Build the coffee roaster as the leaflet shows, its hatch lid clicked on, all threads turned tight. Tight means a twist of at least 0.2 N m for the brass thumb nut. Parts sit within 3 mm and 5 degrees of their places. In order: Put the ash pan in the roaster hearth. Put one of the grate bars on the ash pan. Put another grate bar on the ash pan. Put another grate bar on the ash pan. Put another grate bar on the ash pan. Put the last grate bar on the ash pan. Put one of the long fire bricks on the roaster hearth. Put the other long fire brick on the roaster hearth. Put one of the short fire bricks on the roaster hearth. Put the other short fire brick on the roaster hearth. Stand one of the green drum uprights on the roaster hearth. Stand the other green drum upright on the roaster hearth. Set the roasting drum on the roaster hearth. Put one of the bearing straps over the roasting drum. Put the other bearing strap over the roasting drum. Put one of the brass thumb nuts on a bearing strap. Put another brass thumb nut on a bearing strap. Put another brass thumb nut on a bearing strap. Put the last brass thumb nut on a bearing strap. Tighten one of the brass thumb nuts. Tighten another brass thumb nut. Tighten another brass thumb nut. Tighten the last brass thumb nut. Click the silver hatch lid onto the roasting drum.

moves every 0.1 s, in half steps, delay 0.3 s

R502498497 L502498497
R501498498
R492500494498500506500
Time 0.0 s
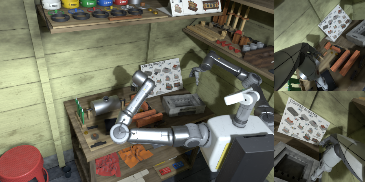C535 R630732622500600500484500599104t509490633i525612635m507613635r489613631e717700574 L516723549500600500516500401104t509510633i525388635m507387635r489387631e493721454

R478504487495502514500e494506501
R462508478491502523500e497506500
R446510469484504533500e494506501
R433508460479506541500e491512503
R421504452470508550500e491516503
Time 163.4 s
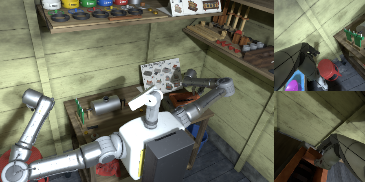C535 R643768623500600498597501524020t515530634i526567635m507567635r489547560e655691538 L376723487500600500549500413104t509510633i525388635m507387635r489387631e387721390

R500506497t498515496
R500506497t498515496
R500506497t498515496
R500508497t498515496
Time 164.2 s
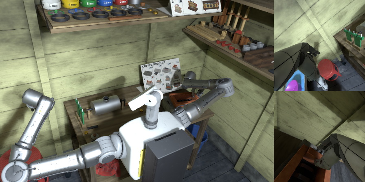C535 R643772623500600499597501524020t515530634i526567635m507566635r489547560e654693539 L376723487500600500549500413104t509510633i525388635m507387635r489387631e387721390

R501508498t497515496
R501504498t497515496
Rt497515496
Rt497515496m500491496
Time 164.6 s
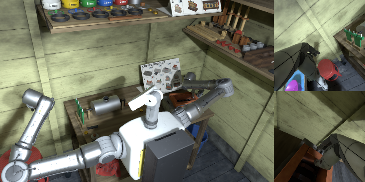C535 R644774622500600498597501524020t515530634i526567635m507567635r489547560e654693540 L376723486500600500549500413104t509510633i525388635m507387635r489387631e387721390

Rt497515496
Rt497515496
R501496498t497515496
R501492498t497515496
R500490500t497515496
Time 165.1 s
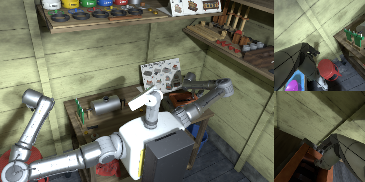C535 R644775622500600499597501524020t515530634i526567635m507566635r489547560e654694540 L376723486500600500549500413104t509510633i525388635m507387635r489387631e387721390

R502492501t497515496
Rt497515496
R501502498t497515496
R500504497t497515496
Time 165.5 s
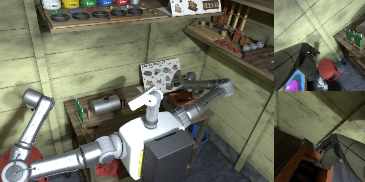C535 R644774623500600499597501524020t515530634i526567635m508566635r489547560e654693540 L376723487500600500549500413104t509510633i525388635m507387635r489387631e387721390

Rt497515496
Rt497515496
R501498498t497515496
Rt497515496i499496499
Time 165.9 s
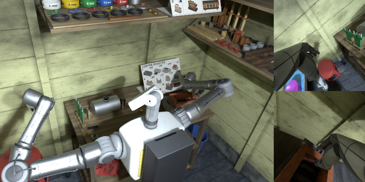C535 R644775623500600499597501524020t515530634i526567635m507566635r489547560e654694540 L376723486500600500549500413104t509510633i525388635m507387635r489387631e387721390

Rt499508498i499498499m499495498
Rt500499500i501500500m500499500
Ri500501500m500501500
R501496498
R500482497t500500499i500502500m500502500
R500462497i500502500
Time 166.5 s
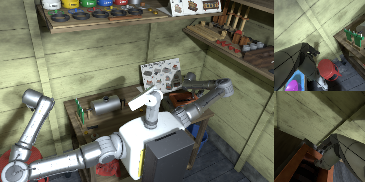C535 R644775623500600499597501524022t515528634i526567635m507567636r489547560e654694540 L376723486500600500549500413104t509510633i525388635m507387635r489387631e387721390

R500460497t499496500i500505500m500505500
R501478498t499495500i500508500m500508500r500498505
R501494498t499497501
Rr500499506
